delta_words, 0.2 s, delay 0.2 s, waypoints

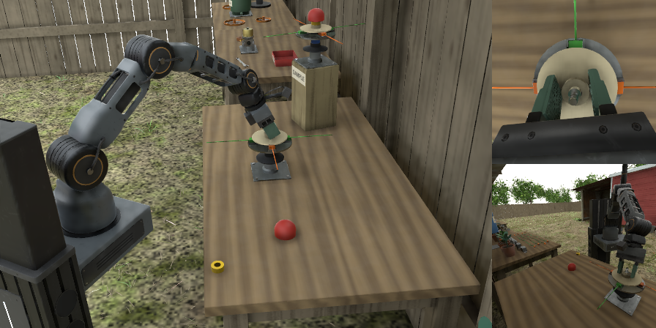R 53 701 1509, 44 89 9, 20 0 -98, 38. Base. Camera 848, -2 48 88, 100 4 0

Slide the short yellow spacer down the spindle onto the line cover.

R left 2 up 4 tipaway 0 open 11 B500500500
